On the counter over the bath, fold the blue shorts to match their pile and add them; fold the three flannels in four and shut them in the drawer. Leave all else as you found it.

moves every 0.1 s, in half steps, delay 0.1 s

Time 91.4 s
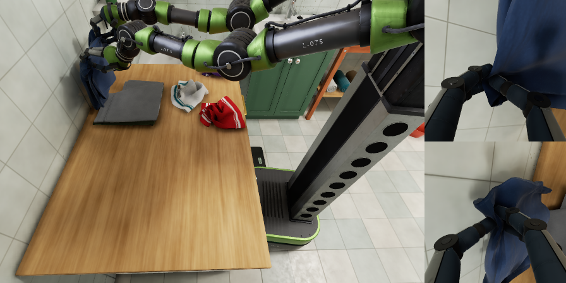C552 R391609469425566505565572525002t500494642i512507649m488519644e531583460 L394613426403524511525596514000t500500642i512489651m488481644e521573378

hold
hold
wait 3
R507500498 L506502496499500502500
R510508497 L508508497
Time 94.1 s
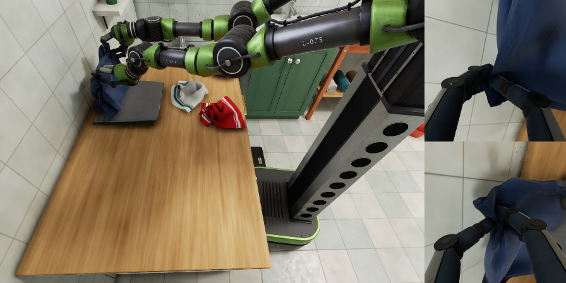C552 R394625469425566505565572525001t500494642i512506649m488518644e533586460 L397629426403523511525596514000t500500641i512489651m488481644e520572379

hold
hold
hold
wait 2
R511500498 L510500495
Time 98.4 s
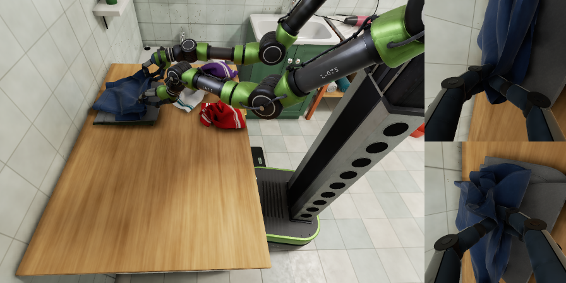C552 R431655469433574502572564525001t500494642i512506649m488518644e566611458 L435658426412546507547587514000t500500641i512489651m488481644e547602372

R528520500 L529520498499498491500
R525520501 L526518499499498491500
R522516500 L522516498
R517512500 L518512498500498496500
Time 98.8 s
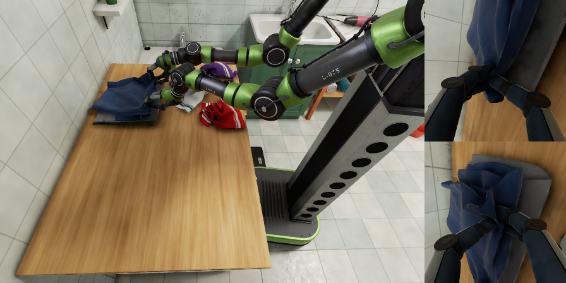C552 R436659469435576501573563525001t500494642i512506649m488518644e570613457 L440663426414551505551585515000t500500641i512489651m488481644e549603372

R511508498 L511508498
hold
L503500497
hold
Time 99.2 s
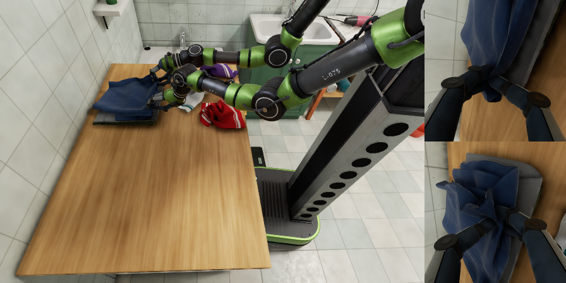C552 R438661469435576502573563525001t500494642i512506649m488518644e571613457 L442665426415552504552584515000t500500641i512489651m488481644e550603372

hold
R503498499 L505500498
L510500497
R503502499 L513502499
R503502499 L516504497
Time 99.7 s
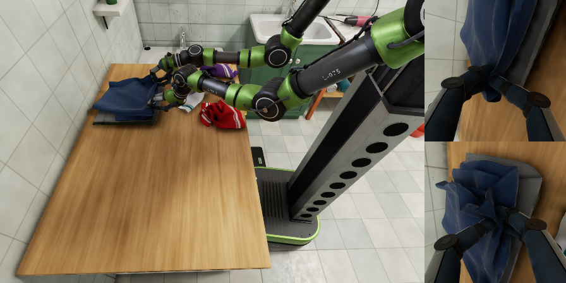C552 R438662469435576502574563525001t500494642i512506649m488518644e571613457 L442665426415552504552584515000t500500641i512489651m488481644e550604372

R503504499 L516506497
R501504498 L518506498
R501504498 L518504498
R501504498 L518504498
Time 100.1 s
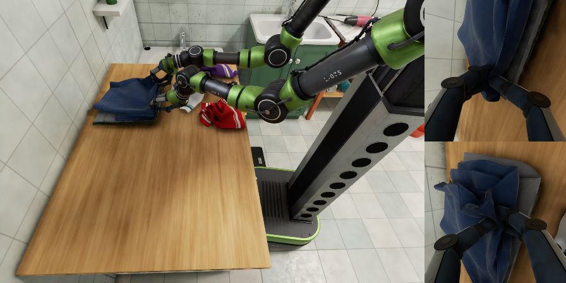C552 R438663469435576502574563525001t500494642i512506649m488518644e571613457 L445666427415552504552584515000t500500641i512489651m488481644e552605371

L516504497
R503502499 L514504497
hold
L508500497
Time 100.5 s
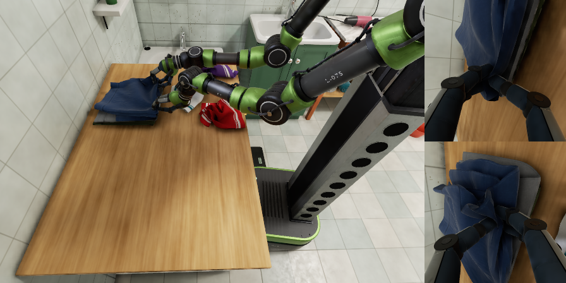C552 R438664469435576501574563525001t500494642i512506649m488518644e571613457 L447667427415552504552584515000t500500641i512489651m488481644e553606371

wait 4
L503498499
hold
hold
L503498497
hold
R503498499501500498500t500510495i500481489m500499499 Lt500491495i500524488m500502500
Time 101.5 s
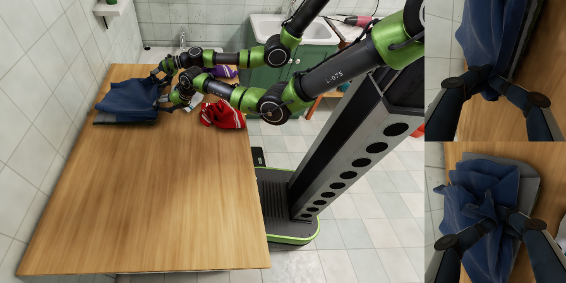C552 R438664469435576501574563525001t500494642i512506649m488518644e571613457 L447667427415552504552584515000t500500641i512489651m488481644e554606371

R503496499t500493501i500501496m500506502 Lt500508501i500504494m500496501
R501492498t500476504i500523499m500514503 Lt500527504i500488496m500490502
R501492498t500473504i500526498m500515503 L503496497i500480497m500488502
R503492497t500474502i500525498m500512501 Lt500528503i500478499m500491502
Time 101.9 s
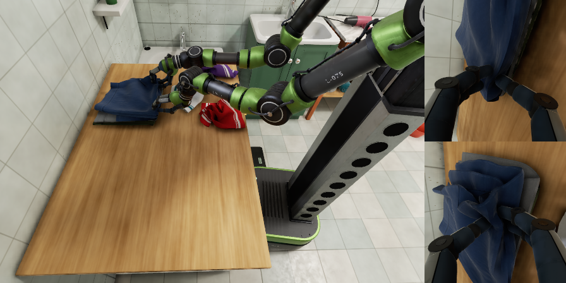C552 R438663469435576502574562525024t500481644i512517648m488527646e571613457 L447667426415552504552584515018t500515644i512486647m488475645e554606371

R503492497t500488500i500513498m500505500 L504494500t500514501i500486500
R505492498 L505496498t500507500i500495499
R504490500i500501500 L505496498t500501500i500499500
R507490498 L505496498
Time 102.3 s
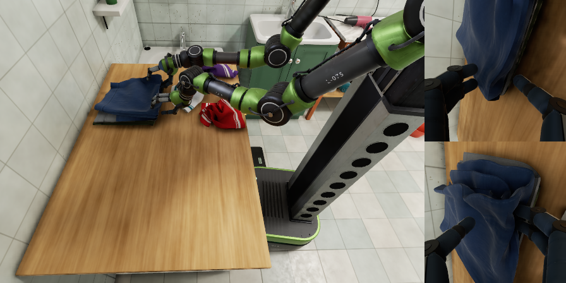C552 R438662469435576502574562525054t500464645i512535646m488534646e571613457 L448666426415552504552584515048t500533646i512468646m488469647e554606370

R507490498 L507494498
R511490498 L511492500
R515486499 L517490500
R523480500 L523486500
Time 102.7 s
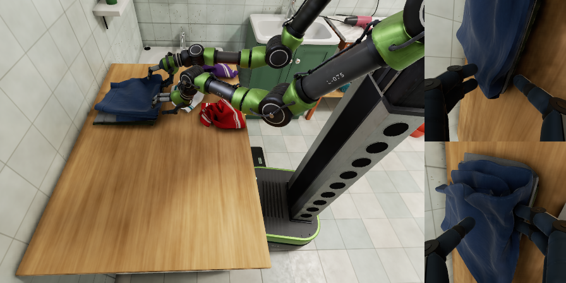C552 R439661469435576502574562525053t500464645i512534646m488534646e572614457 L449666426415552504552584515048t500533646i512468647m488469647e555607370

R532474499 L532482499
R539468500 L539478500
R543464499 L543474499
R542466501 L541472498
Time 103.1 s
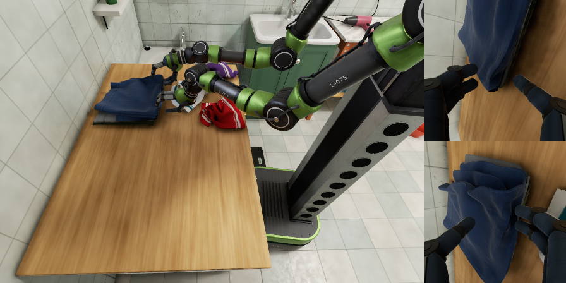C552 R444657469435576502574562525053t500464645i512534646m488534646e577616456 L454663427415552504552584515048t500533646i512468647m488469647e559609368

R539470500 L537474499
R528476500 L530478499
R520482499 L521484501
R513488499 L513490500
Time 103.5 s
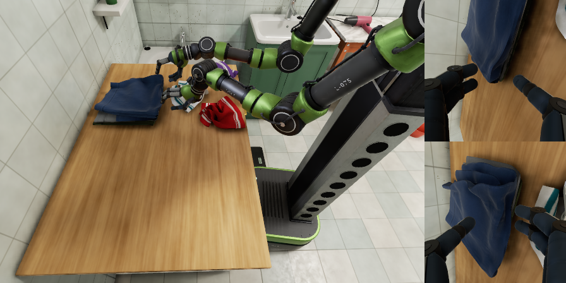C552 R450652469435576502574562525053t500464645i512534646m488534646e584617455 L460659427415552504552584515048t500533646i512468647m488469647e564612366

hold
hold
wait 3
R499498497
R496500499 L498500499
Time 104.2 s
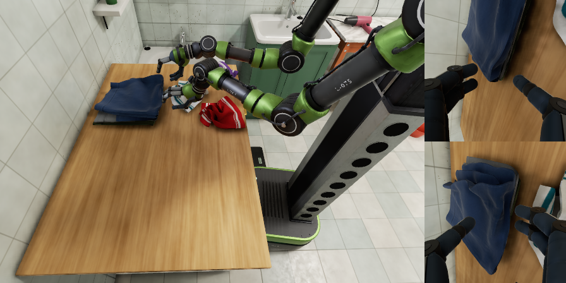C552 R451651469435576502574562525053t500464645i512534646m488534646e585618455 L461658427415552504552584515048t500533646i512468647m488469647e565612365

hold
hold
hold
hold
hold
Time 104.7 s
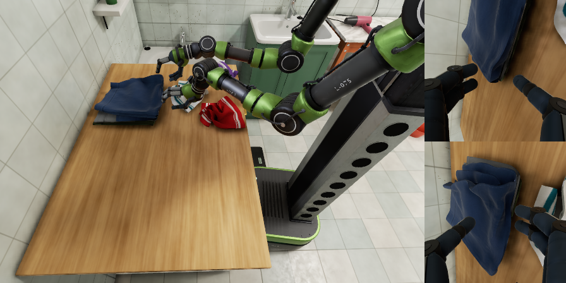C552 R451652469435576502574562525053t500464645i512534646m488534646e585618455 L460658427415552504552584515048t500533646i512468647m488469647e564612366

R503496499 L503498499
Re497508501 Le497506503
Re497516501 Le497514503
Re497524501 Le497524503
Re497530501 Le497528503
Re497536501 L501496498e495534502
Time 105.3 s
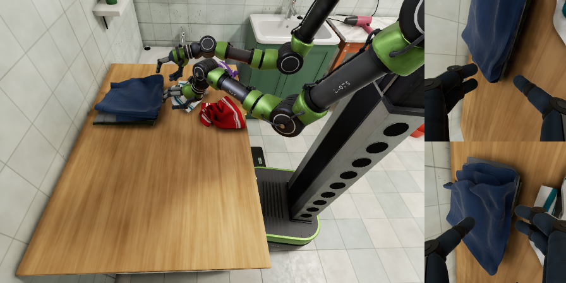C552 R451651470435576502574562525053t500464645i512534646m488534646e585620455 L460658427415552504552584515048t500533646i512468647m488469647e564614366

Re496540500 Le494538504
Re496546500 L501496498500500500500e494544504
Re493548502 Le493546506
Re493550502 Le493548506
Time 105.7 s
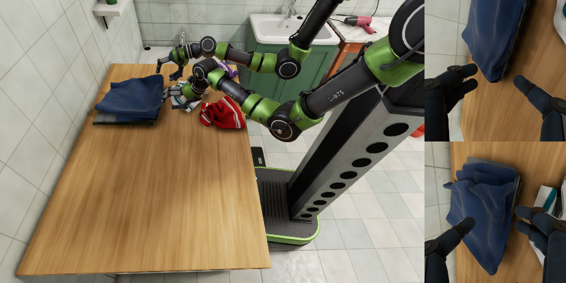C552 R451652470435576502574562525053t500464645i512534646m488534646e585626455 L460658427415552504552584515048t500533646i512468647m488469647e564621366

Re491550501 Le492548505
Re490550503 Le491548507
Re489550502 Le491546507
Re487548501 Le490546509
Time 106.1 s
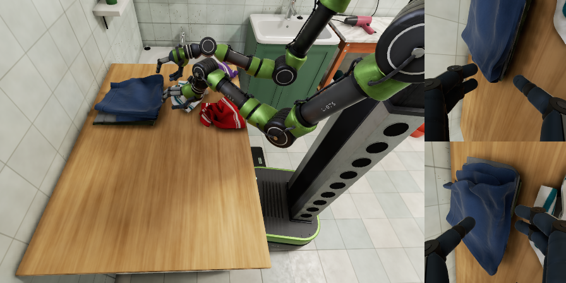C552 R451652470435576502574562525053t500464645i512534646m488534646e584635455 L460658427415553504553584515048t500533646i512468647m488469647e563629367

Re486548503 Le488544508
Re486548503 Le488544510
Re486544503 L503500499e488542510
Re486540503 L503500499e490536509
